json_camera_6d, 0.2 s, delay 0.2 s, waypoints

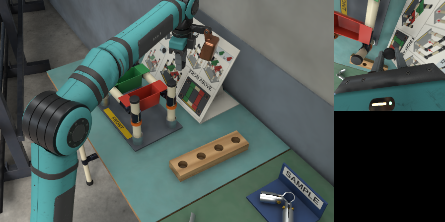R 48 -161 1305, 1 72 69, 35 -65 68, 30. Camera 1798, 0 -72 -69
{"arm": {"position": [0.048, -0.161, 1.305], "rotation": [-0.935, -0.240, 0.261, 0.354, -0.646, 0.676], "gripper": 0.030}}

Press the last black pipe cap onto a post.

{"arm": {"position": [-0.051, -0.216, 1.339], "rotation": [-0.935, -0.238, 0.261, 0.354, -0.645, 0.677], "gripper": 0.000}}
